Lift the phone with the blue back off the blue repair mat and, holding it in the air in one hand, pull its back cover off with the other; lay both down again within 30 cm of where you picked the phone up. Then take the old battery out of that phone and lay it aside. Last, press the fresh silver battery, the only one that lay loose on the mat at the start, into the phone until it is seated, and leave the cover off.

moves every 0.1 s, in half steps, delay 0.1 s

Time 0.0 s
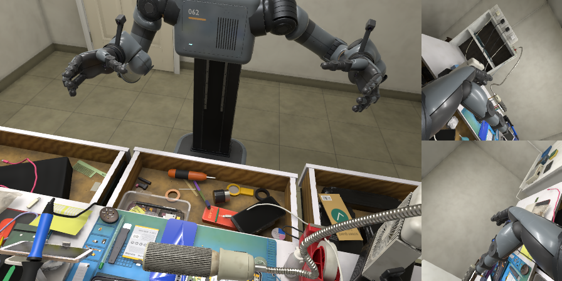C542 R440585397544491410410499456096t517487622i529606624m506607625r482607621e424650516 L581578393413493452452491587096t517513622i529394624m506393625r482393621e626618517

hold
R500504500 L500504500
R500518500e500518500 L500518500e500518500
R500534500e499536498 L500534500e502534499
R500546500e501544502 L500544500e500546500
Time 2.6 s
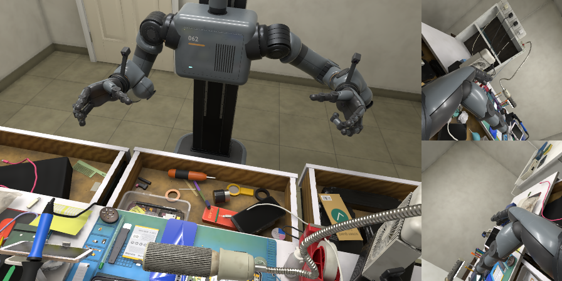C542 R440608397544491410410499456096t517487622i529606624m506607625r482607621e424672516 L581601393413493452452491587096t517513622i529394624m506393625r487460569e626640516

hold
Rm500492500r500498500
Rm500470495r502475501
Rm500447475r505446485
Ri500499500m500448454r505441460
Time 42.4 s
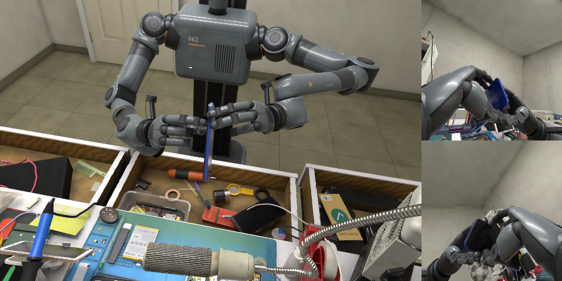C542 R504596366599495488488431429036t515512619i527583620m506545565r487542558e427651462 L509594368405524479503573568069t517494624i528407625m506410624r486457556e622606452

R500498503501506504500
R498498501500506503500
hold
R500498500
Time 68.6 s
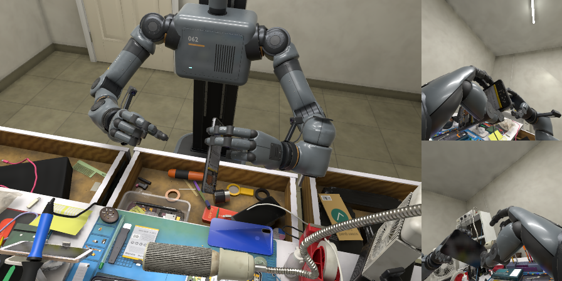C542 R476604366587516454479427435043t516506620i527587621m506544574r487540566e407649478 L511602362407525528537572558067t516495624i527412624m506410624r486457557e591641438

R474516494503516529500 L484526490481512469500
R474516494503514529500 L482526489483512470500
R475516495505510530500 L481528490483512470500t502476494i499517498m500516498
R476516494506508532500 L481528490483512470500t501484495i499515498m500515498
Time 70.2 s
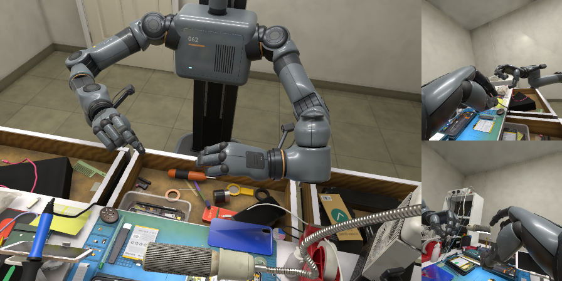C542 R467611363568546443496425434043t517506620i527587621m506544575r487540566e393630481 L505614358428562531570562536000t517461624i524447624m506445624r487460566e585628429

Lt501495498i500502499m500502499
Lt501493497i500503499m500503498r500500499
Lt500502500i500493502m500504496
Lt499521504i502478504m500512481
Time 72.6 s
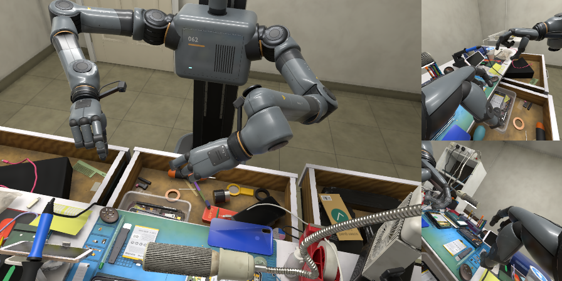C542 R443619365520580444521441422043t517506620i527587621m506544575r487540566e387585489 L495628367467586539579502562032t517487615i527421614m506456574r487460566e586618426

R474508501517486523500 L480524517502480475500t500502498i500497500m500500501r500500501e499480496
R479508500516484518500 L482524516502480477500
R479508500513484515500 L483522514499480480500t500506499
R473502499512484514500 L482524516499480483500
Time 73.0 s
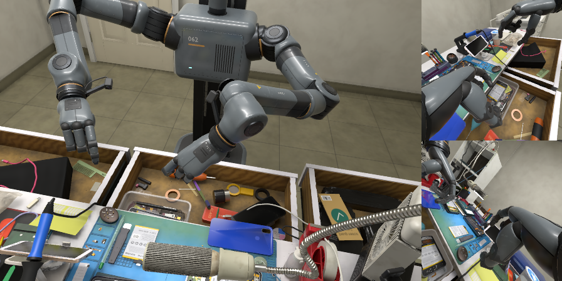C542 R438621365513588455537453420043t517506620i527587621m506544575r487540566e392572488 L491633370477590537569488571031t517487613i527421614m506456574r487460566e585615425

R477494498508482509500e530460483 L483520514497482484500
R477502501509484508500e502506487 L486516514497486487500
R474518506514486507500e496518485 L488516513498486488500
R474516504511484504500e500512484 L485520513497484490500
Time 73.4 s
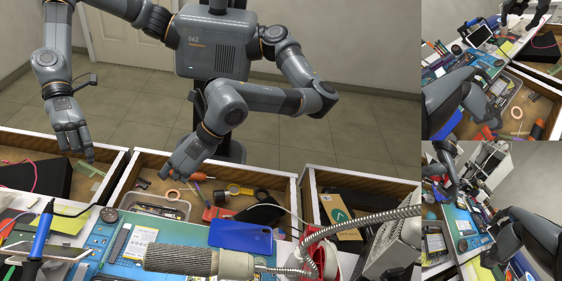C542 R432622366511592464551463422043t517506620i527587621m506544575r487540566e397564484 L488638373484593533555481581035t517489613i527419614m506456575r487460567e583614424

R474510501510476499500e500518479 L483524517492478488500
R470510502509470498500e497530471 L478530524490472485500
R466510503506468492500e494540471 L474534525488470486500
R469508503504472489500e494542471 L472536526487468490500
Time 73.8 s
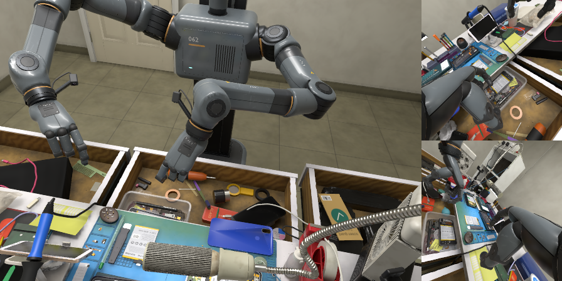C542 R426624366517595473565469431043t517506620i527587621m506544575r487540566e397570479 L484644377488596525538481591035t517489613i527419614m506456575r487460567e580614424

R477506501504480492500e498534476 L475538526484468493500
R488504502503486495500e500524482 L475538526482468497500
R496502501 L476544528482470500500
R500500500499498498500 L478552527483474501500
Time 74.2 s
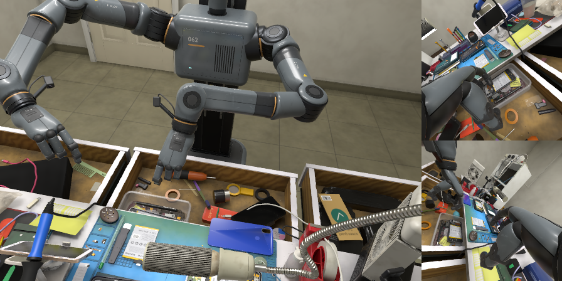C542 R422625367526594479573466440043t517506620i527587621m506544575r487540566e397576475 L478653382488599509513492599035t517489613i527419614m506456575r487460567e575619423

R500500500 L485560516488484502500
L494564508496492501500e495526507
L498558501e500518506
L498544501
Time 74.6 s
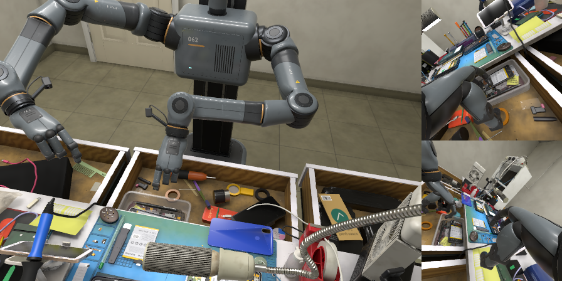C542 R422626367527594478573466441043t517506620i527587621m506544575r487540566e396576475 L475666384486599501503499600035t517489613i527419614m506456575r487460567e573624424

L500522500
L501506502
hold
hold
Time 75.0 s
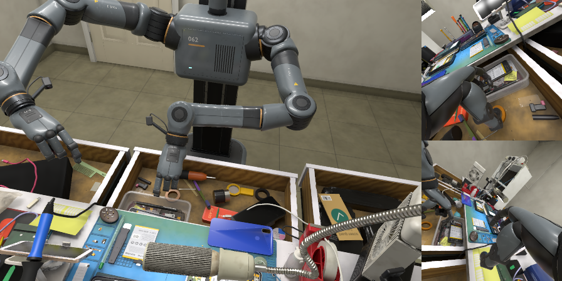C542 R422626367527594478573466441043t517506620i527587621m506544575r487540566e396576475 L475670384486599501503499600035t517489613i527419614m506456575r487460567e573626425

L500500500
L500504500
L500510500
L500512500
L500510500
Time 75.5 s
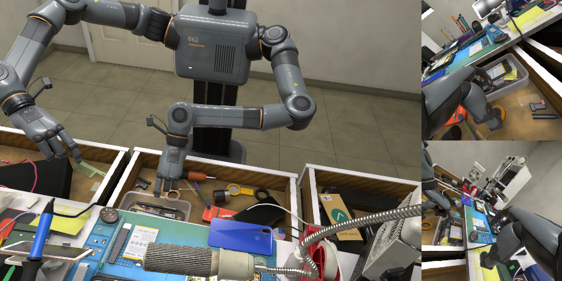C542 R422626367527594478573466441043t517506620i527587621m506544575r487540566e396576475 L475672384487599501503499600035t517489613i527419614m506456575r487460567e573627425

L500510500
L500510500
L500510500
L500512500
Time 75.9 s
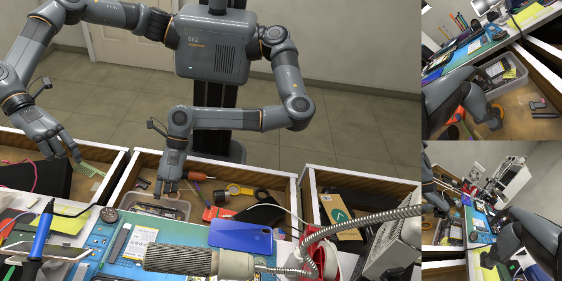C542 R422626367527594478573466441043t517506620i527587621m506544575r487540566e396576475 L475674384487599501503499600035t517489613i527419614m506456575r487460567e573628426

L500512500
L500510500
L500510500
L500512500
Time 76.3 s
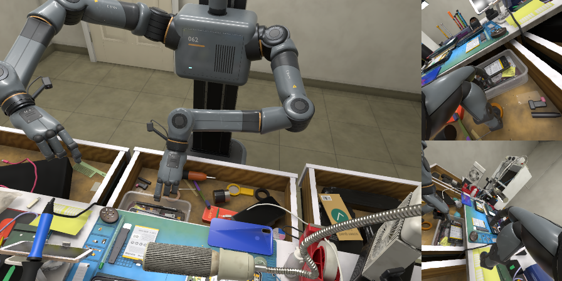C542 R422626367527594478573466440043t517506620i527587621m506544575r487540566e396576475 L475677384486599501503499600035t517489613i527419614m506456575r487460567e573629426

L500512500
L500510500
hold
hold
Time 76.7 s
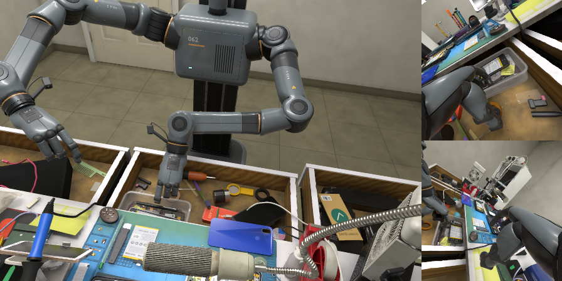C542 R422626367527594478573466441043t517506620i527587621m506544575r487540566e396576475 L475679384487599501503499600035t517489613i527418614m506456575r487460567e573630426

hold
hold
hold
hold
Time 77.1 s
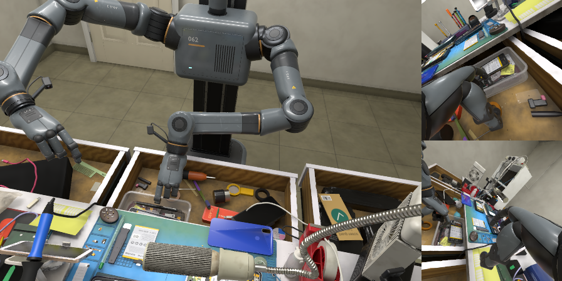C542 R422626367527594478573466441043t517506620i527587621m506544575r487540566e396576475 L475679384487599501503499600035t517489613i527418614m506456575r487460567e573630426

hold
L501500502
L502500506
L502500509
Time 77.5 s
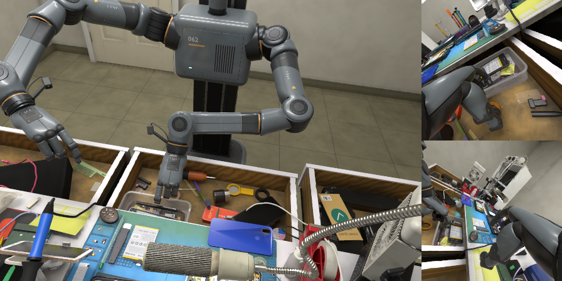C542 R422626367527594478573466441043t517506620i527587621m506544575r487540566e396576475 L475679384486599501503499600035t517489613i527418614m506456575r487460567e573630426

L502500512
L502500512i500501499
L501500510
L502500509
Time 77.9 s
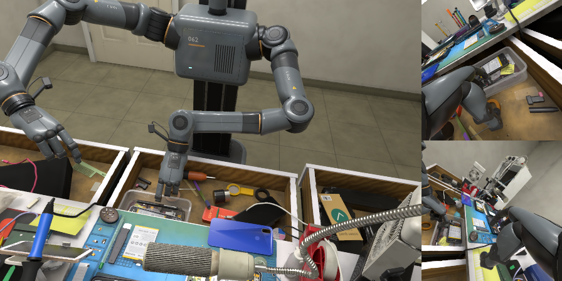C542 R422626367527594478573466441043t517506620i527587621m506544575r487540566e396576475 L476679386486599501503499600036t517489613i527417614m506456575r487460567e573630427

L502498509i500502500
L503498510
L502498512
L501500507
